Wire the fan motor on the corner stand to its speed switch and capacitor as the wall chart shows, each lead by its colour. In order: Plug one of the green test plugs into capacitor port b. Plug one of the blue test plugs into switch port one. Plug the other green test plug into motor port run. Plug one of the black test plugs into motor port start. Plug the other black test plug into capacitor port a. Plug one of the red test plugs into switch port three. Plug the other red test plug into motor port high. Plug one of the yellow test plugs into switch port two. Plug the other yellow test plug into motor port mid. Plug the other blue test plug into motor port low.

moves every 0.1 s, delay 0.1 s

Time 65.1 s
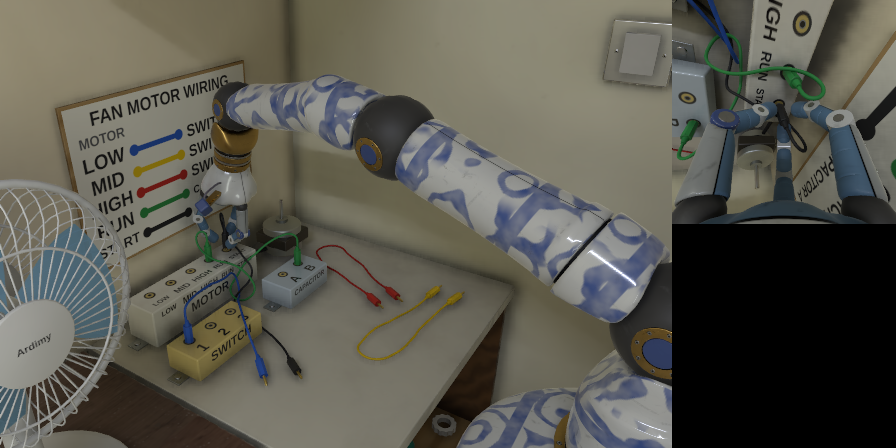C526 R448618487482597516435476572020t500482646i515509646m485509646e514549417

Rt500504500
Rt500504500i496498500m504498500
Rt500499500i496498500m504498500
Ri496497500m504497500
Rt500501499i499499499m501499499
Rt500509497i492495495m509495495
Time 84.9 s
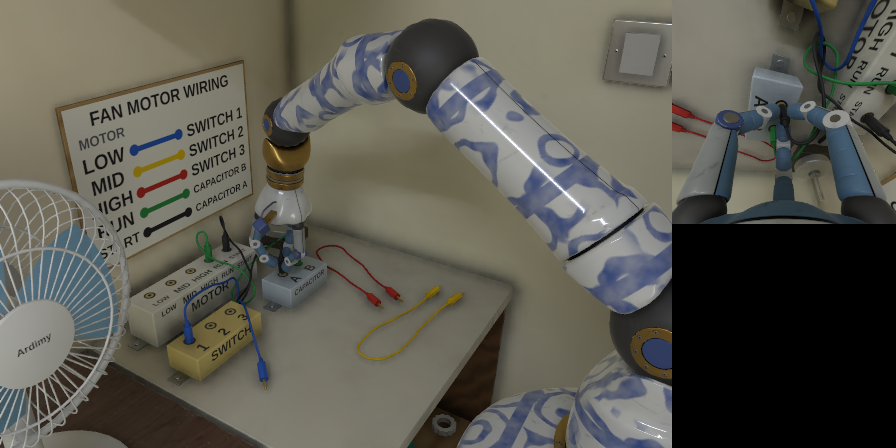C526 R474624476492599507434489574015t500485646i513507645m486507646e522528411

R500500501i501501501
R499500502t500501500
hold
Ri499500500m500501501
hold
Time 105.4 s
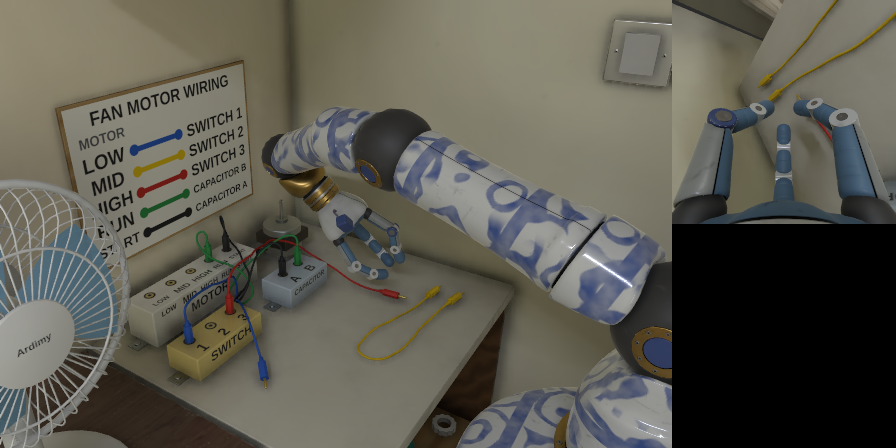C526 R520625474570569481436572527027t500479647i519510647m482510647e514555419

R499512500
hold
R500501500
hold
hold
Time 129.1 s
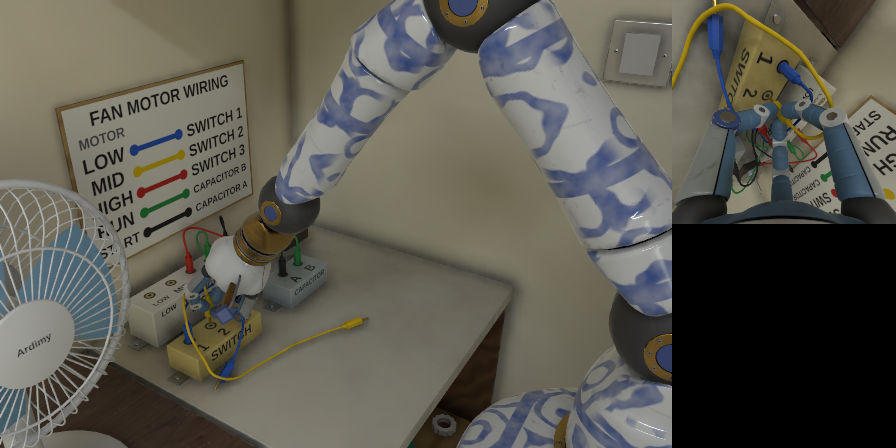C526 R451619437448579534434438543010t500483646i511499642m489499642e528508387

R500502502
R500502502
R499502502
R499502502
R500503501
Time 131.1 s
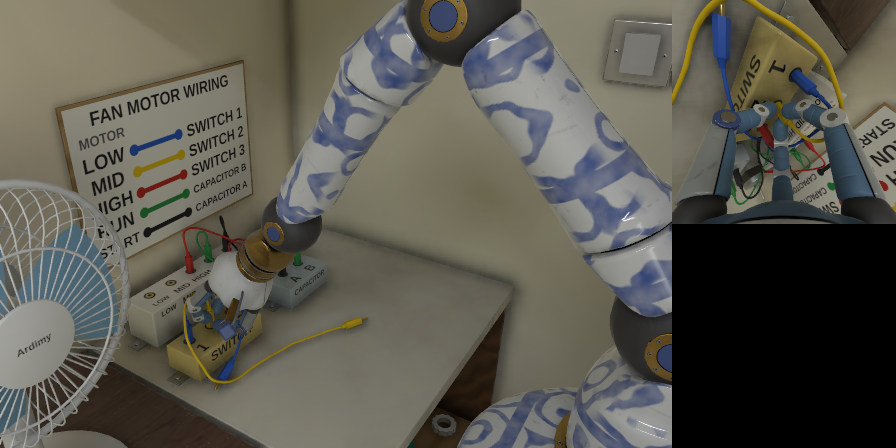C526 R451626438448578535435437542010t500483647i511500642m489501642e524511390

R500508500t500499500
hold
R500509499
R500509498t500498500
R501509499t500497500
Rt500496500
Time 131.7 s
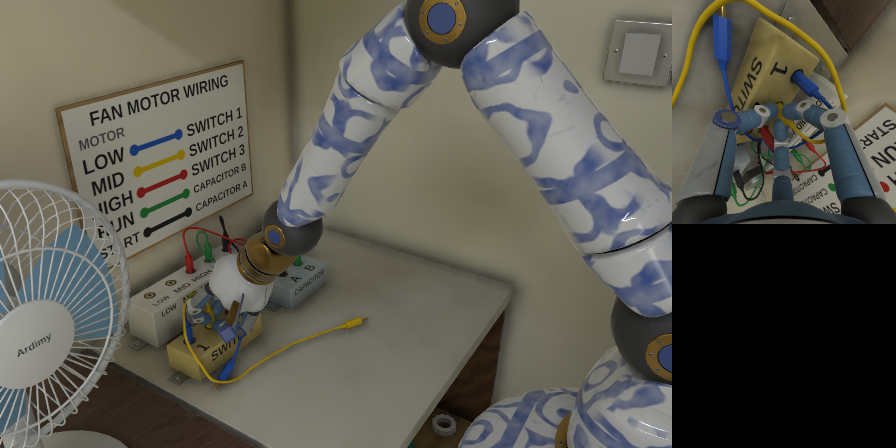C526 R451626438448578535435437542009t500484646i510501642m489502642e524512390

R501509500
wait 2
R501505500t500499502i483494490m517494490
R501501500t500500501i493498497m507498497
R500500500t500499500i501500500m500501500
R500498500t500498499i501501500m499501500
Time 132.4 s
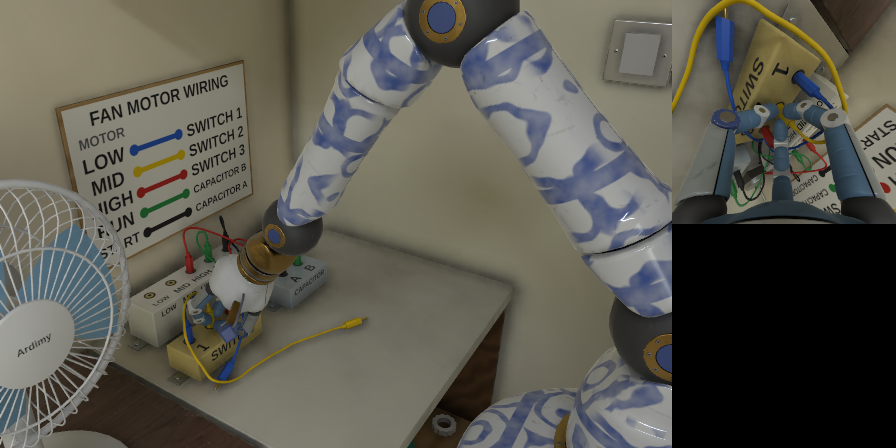C526 R452626438448578535435438543009t500484645i511501643m489501642e524512390

R502496499
R504492497m500501500
R507485496t500501500
R508478495t500500501i503503501m497503501
R508474495500500499500t500498502i505506503m496505503
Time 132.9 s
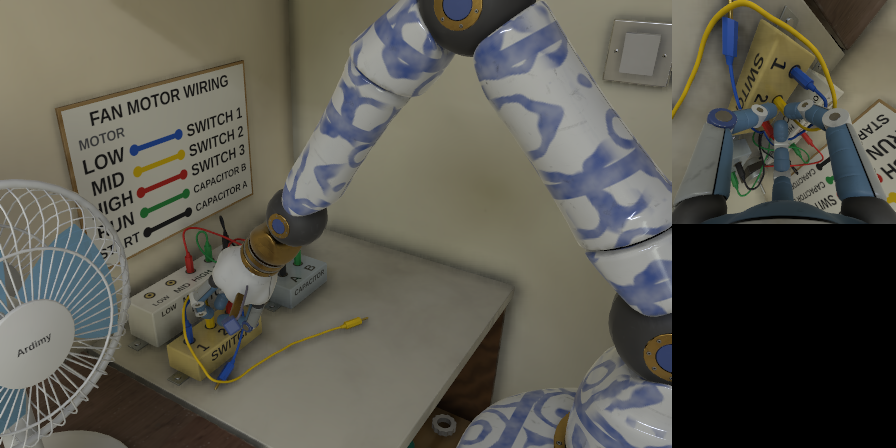C526 R454621437448578535434438543012t500483644i512502643m488503642e527509388

R507472496t500497502i505507503m495506503
R508477500499497496500m496505503
R512485504499493491500i502503501
R520493509499487482500t500499500
R529497511501482474500i501501501m499501500
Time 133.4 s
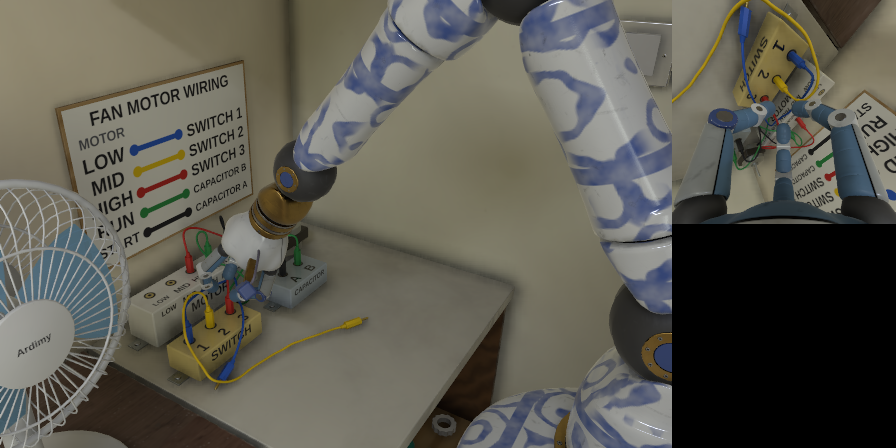C526 R459610436454583530426445538024t500480647i517509646m483509646e537502384

R536499514501478468500
R540500515501475463500
R541501516502474458500i500501500
R540501515503475455500
R539503514504476451500
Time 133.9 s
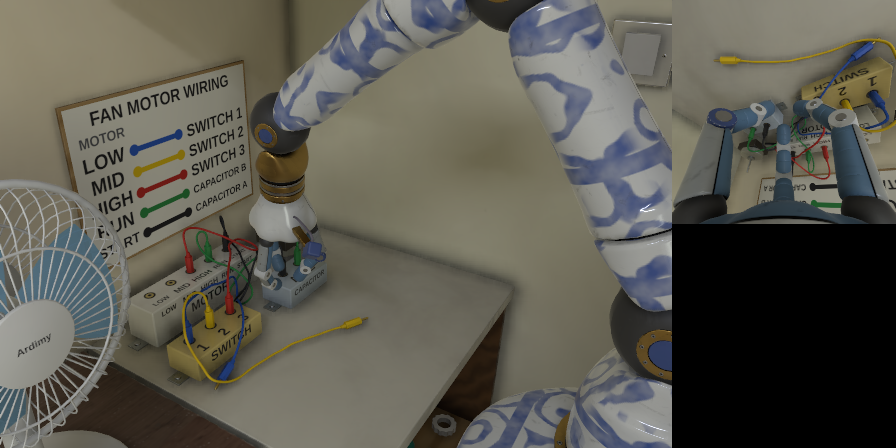C526 R481610443503597522400504498025t500479646i518510647m482510646e536504389

R538506513505477449500
R533514512504481452500
R528524509503486458500
R519532506503491470500
R511535503503495482500
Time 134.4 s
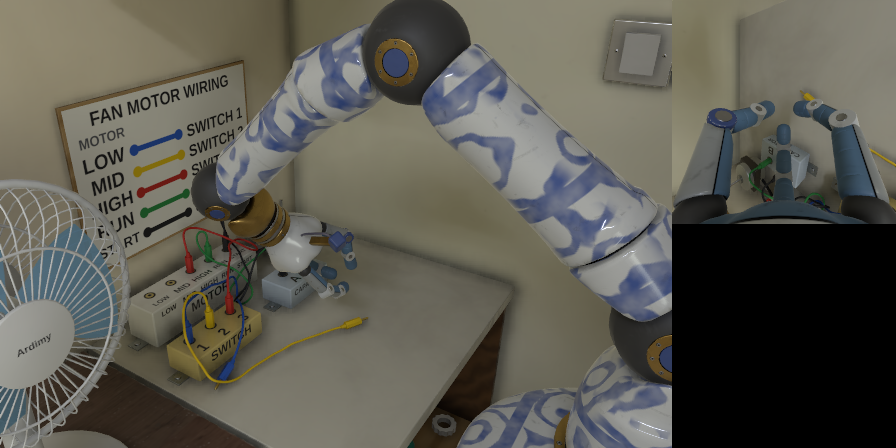C526 R500616450564567538440574470026t500479646i518511647m482510646e515521392

R505534501501497492500
R502532500
R500523500
R500513500
R500506500
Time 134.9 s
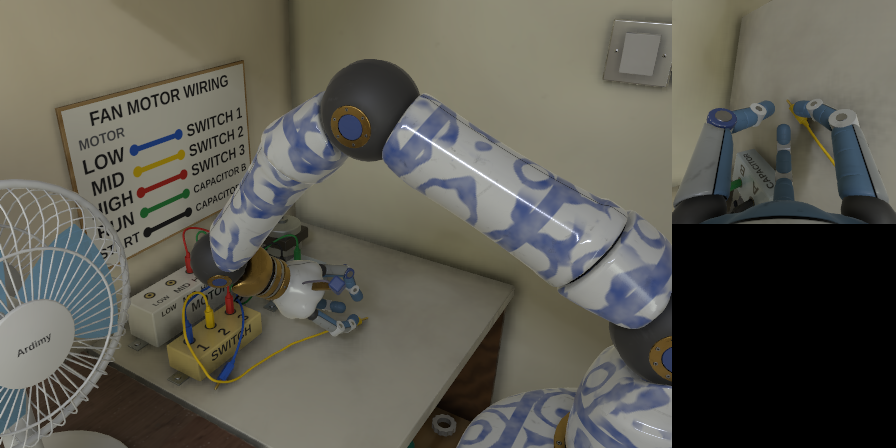C526 R502631451570559542450581469026t500479646i518511647m482510646e506535393

hold
hold
hold
R500502500501502500500t500501500i499499500m501500500
R500506500t500507497i490494495m509495496
R500508500500502500500t500502500i498499500m501500500
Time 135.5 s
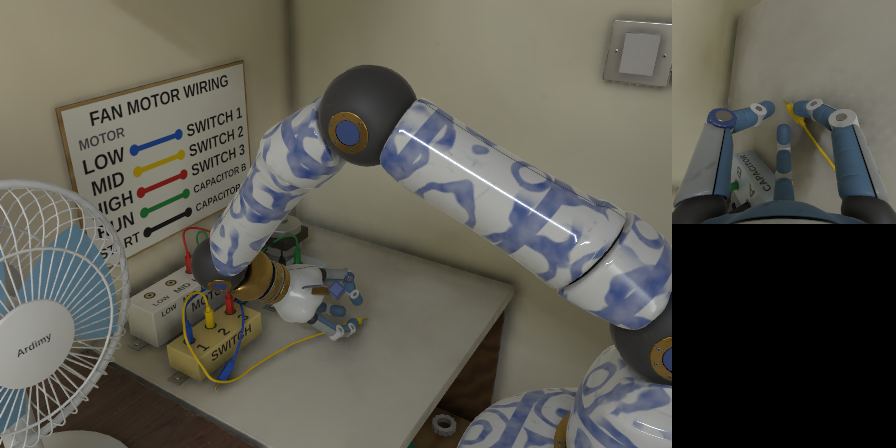C526 R502633451570558541449581471024t500480646i517510646m482510646e505536394

R500508500t500505498i493496497m507496497
R500507500t500513494i485491491m515491491
R500506500t500501500i499499500m501500500
R500504500t500494503i506504503m495504503
R500503500i507507504m494507504
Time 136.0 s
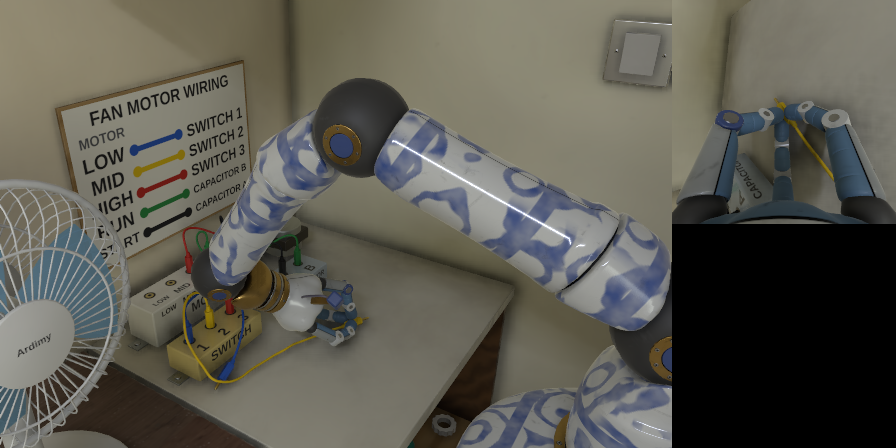C526 R502636451570558540449581471007t500489643i511503643m488504643e504540395

Ri507507504m495507504
Ri505507503m496505503
Ri505507503m496506503
Ri505508503m496506503
Ri506508503
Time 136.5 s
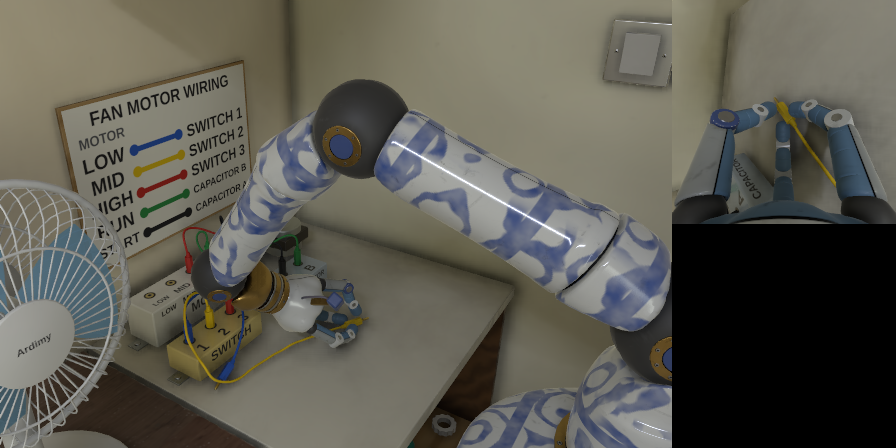C526 R502637451570558540449581471017t500482646i514506646m486507646e504540395

Ri506509503m495507503
hold
Ri506509503m494508503
Ri506510503
Ri507510503
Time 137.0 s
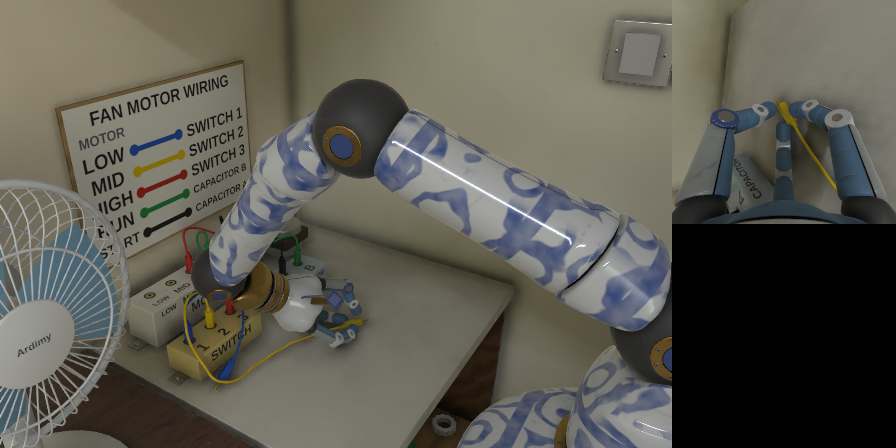C526 R502636451570558540449581471018t500482646i515507646m486507646e504540395

Rm493509503
Rt500501500i493497500m508496500
Ri480490489m520489487
Ri481491489m520490487
Ri484495491m516495490
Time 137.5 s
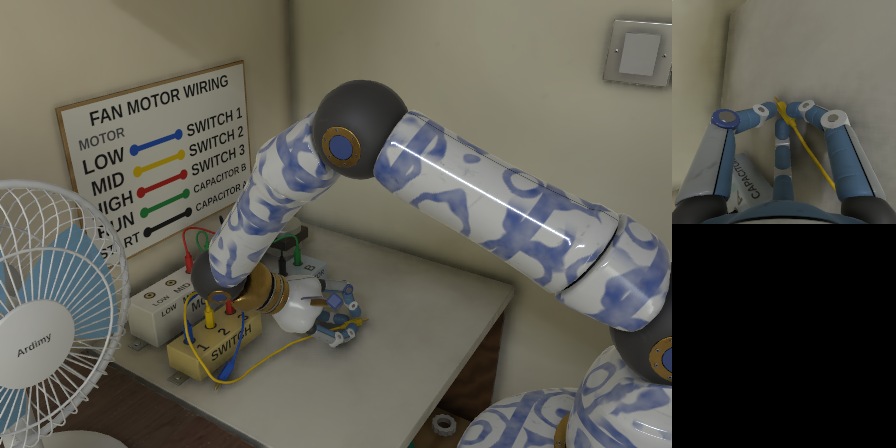C526 R502637450570559540449581471011t500482646i512503645m489502645e503540395

Ri485500494m514500494
Ri485500494
hold
hold
hold
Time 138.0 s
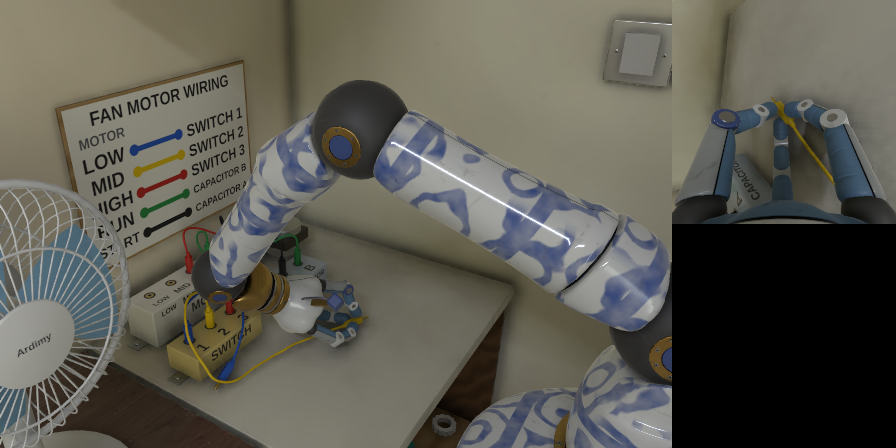C526 R502637451570559540449581471011t500482646i512502645m489501644e503540395

hold
Ri480494486m520494486
Ri479493486m521494485
Ri479494486m521494486
Ri480497488m520497488
Rt500501500
Rt500502500i480498489
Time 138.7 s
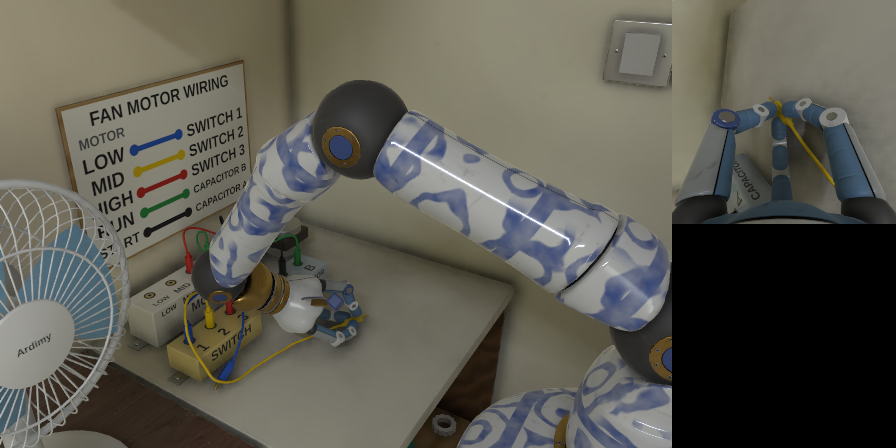C526 R502637451570559540449581471011t500482647i512499643m490499642e503540395

hold
hold
hold
R501497500
R501494500
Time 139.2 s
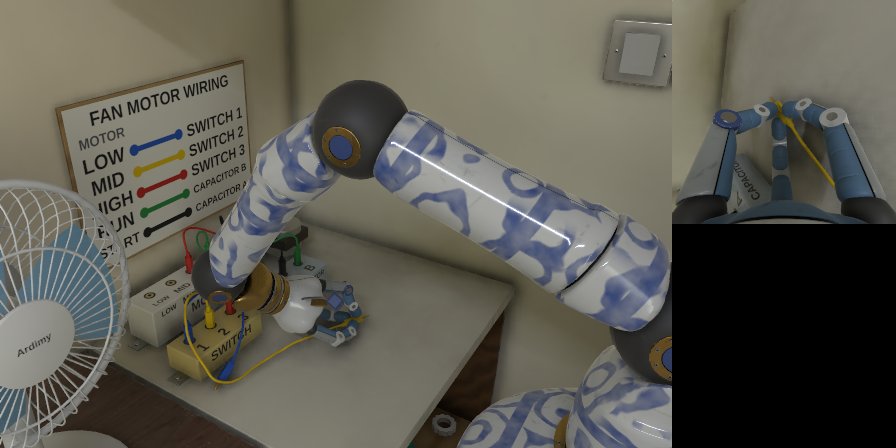C526 R502637451570559540449581471010t500483647i512499643m490499642e503540395

R500485500
R499476501
R497466502500500502500
R493460505501501506500
R481456511502503515500
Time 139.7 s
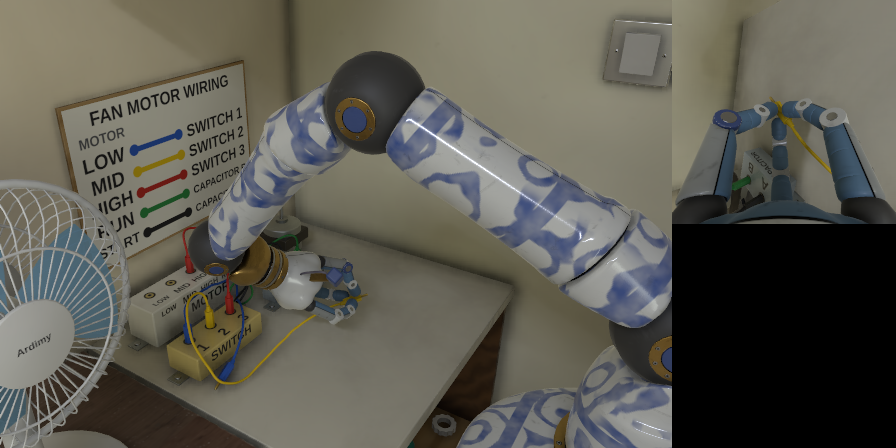C526 R501625451569560540447580471010t500483647i512499643m490499642e507533393

R468456517503505525500
R455456520503509535500
R445456521502512543500
R439460519500513547500
R438467514497514549500
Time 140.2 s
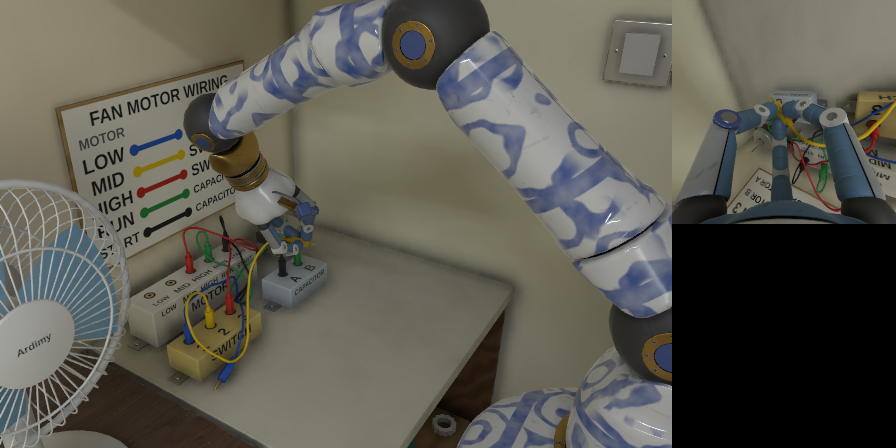C526 R478603460530589536408537486010t500483647i512499643m490499642e520518394

R436478506494515549500
R436489499491515548500
R438499495488514545500
R445507493487512540500
R459518493490509530500
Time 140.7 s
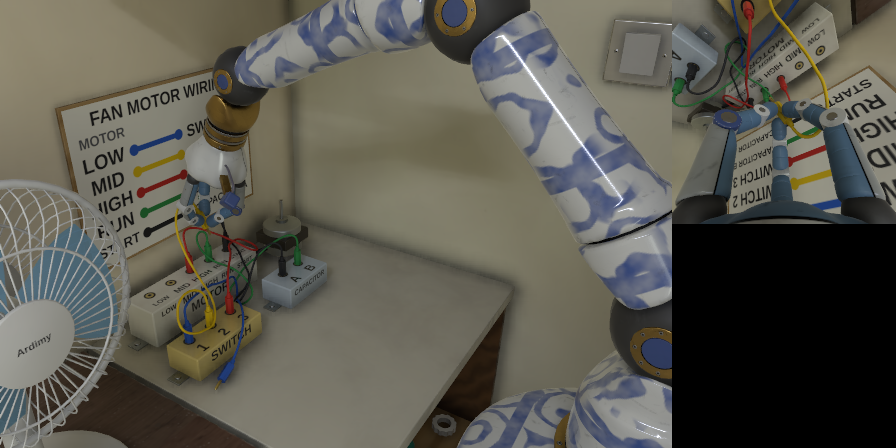C526 R443596461460588524411456513010t500483647i512499643m490499642e530513400

R473526493493506520500
R487531494496502511500
R496531497498500505500
R499525499
R500515499
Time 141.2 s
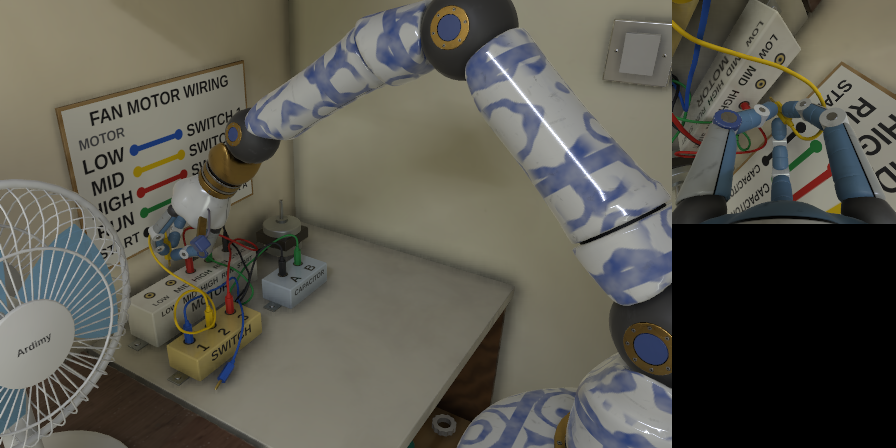C526 R432609459441578520426437524010t500483647i512499643m490499642e531519409

R501507499
hold
R500501500
hold
hold
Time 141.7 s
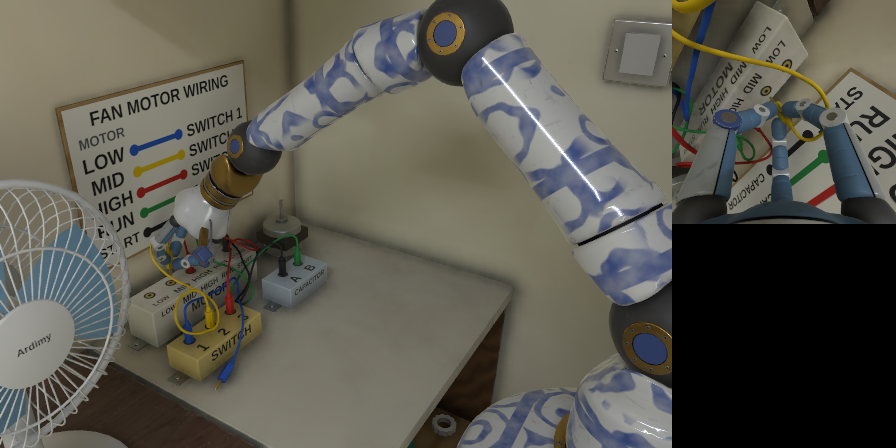C526 R432612459440578520426437524010t500483647i512499643m490499642e530521411

R500501499
R500503499
R500504499
R501504499
R501504499
R500504499
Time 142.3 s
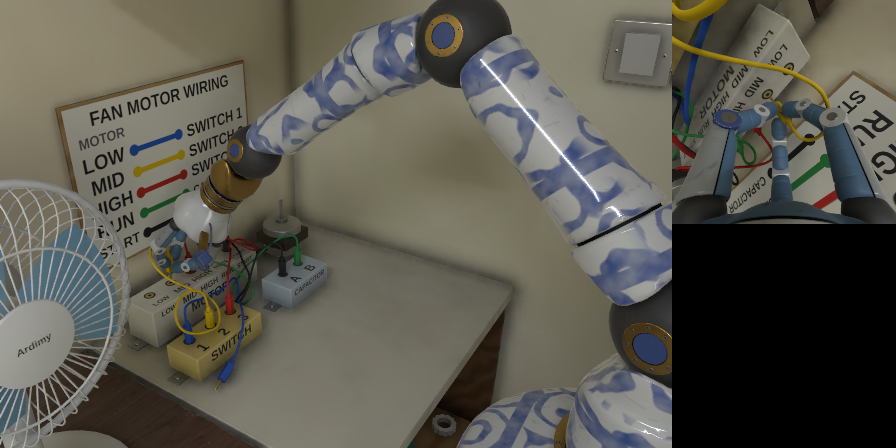C526 R432613458440578520426437524010t500483647i512499643m490499642e530522411

R499503500
R499503502
R499502503
R499502502
R500503500
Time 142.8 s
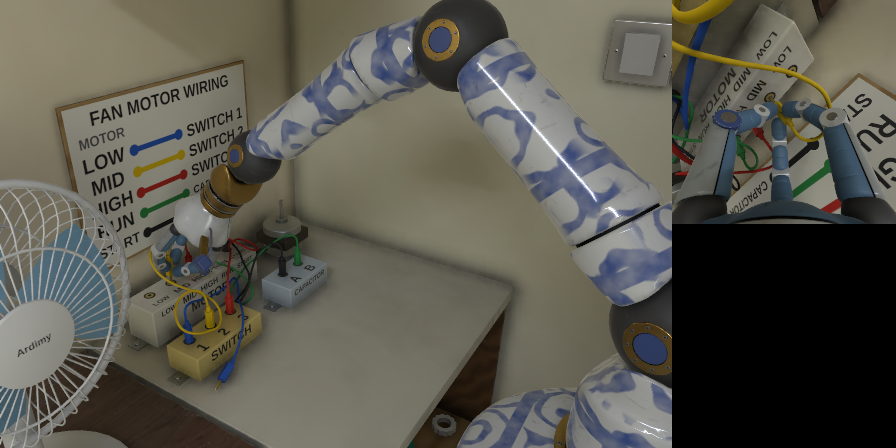C526 R432615459440578520426437524010t500483647i512499643m490499642e529523412

R500504500
R500505500
R500505500
hold
hold
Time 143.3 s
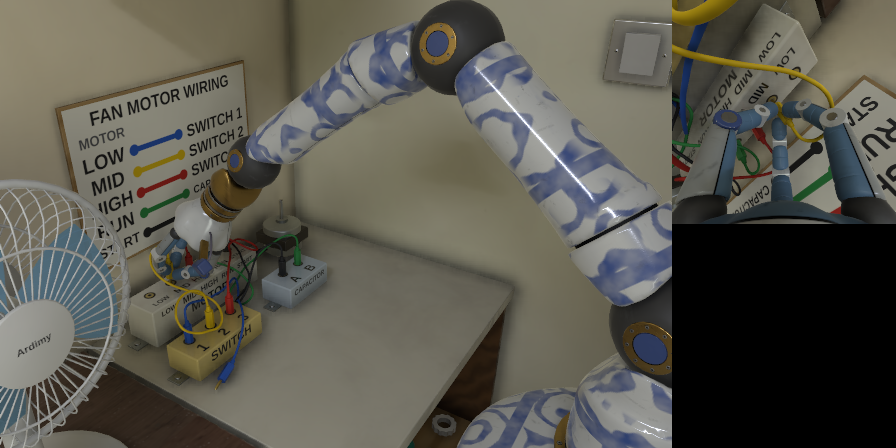C526 R432617459440578520426437524010t500483647i512500643m490499642e529524413

hold
R500504499
R501505499
R500505499
R499505499t500499500
